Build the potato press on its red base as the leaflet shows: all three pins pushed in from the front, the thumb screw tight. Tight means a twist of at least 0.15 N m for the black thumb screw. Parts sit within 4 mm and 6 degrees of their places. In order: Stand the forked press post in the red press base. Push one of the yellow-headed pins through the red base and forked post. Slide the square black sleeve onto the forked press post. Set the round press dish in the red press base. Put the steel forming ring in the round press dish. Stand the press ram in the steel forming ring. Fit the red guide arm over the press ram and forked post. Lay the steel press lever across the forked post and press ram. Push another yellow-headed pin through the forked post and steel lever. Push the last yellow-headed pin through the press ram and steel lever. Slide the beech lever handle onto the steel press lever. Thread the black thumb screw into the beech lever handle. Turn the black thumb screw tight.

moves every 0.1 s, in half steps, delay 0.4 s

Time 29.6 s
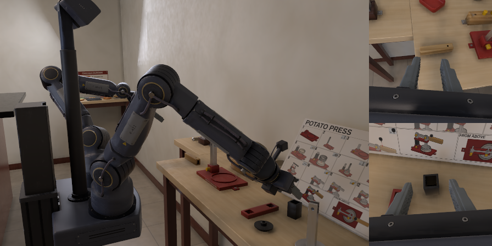C512 R579605482561565547561500421058e482518455 L470574629575564516521500402031e351521607

R521546519
R516532514
R508516507
hold
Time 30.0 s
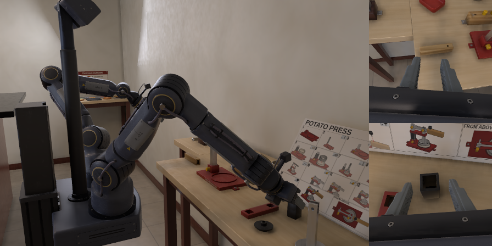C512 R584616485561564547560501420058e489525452 L471574629575564516521500402031e351521607

hold
R497498499499500498460
R497498499499500498460
R497498499500500500460
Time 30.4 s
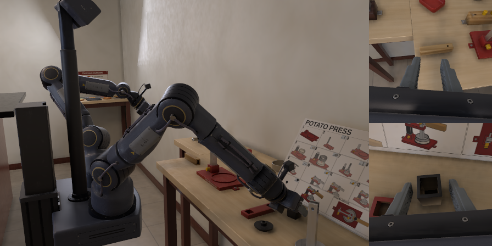C512 R587622488561564547560501420058e495531451 L471574629575564515521500402031e351521607

hold
R498498501500500500460
R498498501500500500468
hold
